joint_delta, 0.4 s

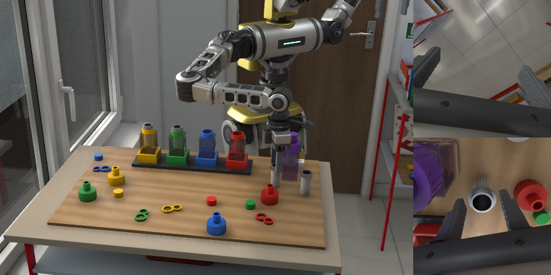R joints 71 57 -74 99 -100 91 -28, 451 -288 89, 0 0 -100, 93 -36 0, 47. L joints 9 138 25 104 -33 104 -151, 277 294 455, 0 0 -100, 0 100 0, 110. Torso joints 476. Base. Camera 1627 -1169 847, -80 43 -42, 48 88 0

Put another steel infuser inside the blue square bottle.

R506501503503505508497479 B500500500
